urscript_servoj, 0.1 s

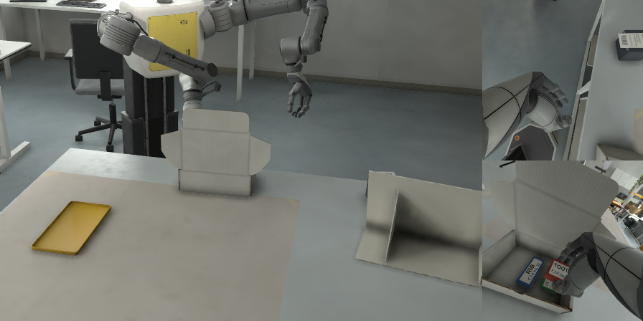R joints 95 43 -102 118 -125 85 -28, 544 -118 137, 17 16 -97, 70 -71 1, 40, tips 14 22 134, 25 78 135, 7 79 135, -11 79 131. L joints 91 75 -98 108 -95 61 -34, 592 251 200, 25 -58 -78, -12 -82 56, 24, tips 15 -30 134, 25 -71 136, 6 -71 135, -11 -71 131. Torso joints 847. Base. Camera 2143 -1065 975, -74 52 -44, 56 83 3
servoj([1.6556, 0.7530, -1.7826, 2.0581, -2.1773, 1.4905, -0.4942]) # right
rq_move(156) # right
set_thumb([0.014, 0.022, 0.134]) # right
set_index([0.025, 0.078, 0.135]) # right
set_middle([0.007, 0.079, 0.135]) # right
set_ring([-0.011, 0.079, 0.131]) # right
servoj([1.5812, 1.3005, -1.7100, 1.8768, -1.6621, 1.0664, -0.5853]) # left
rq_move(196) # left
set_thumb([0.015, -0.030, 0.134]) # left
set_index([0.025, -0.071, 0.136]) # left
set_middle([0.006, -0.071, 0.135]) # left
set_ring([-0.011, -0.071, 0.131]) # left
set_torso([0.847])
set_base([0.000, 0.000, 0.0000])

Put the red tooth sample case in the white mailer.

servoj([1.6709, 0.6737, -1.7672, 1.8894, -2.1425, 1.4319, -0.5851]) # right
rq_move(193) # right
set_thumb([0.015, 0.039, 0.130]) # right
set_index([0.024, 0.068, 0.133]) # right
set_middle([0.007, 0.074, 0.134]) # right
set_ring([-0.011, 0.076, 0.130]) # right
servoj([1.5837, 1.3028, -1.7085, 1.8773, -1.6581, 1.0686, -0.5882]) # left
set_middle([0.006, -0.070, 0.135]) # left
set_ring([-0.011, -0.072, 0.131]) # left
set_torso([0.845])
set_base([0.000, 0.000, -0.0003])
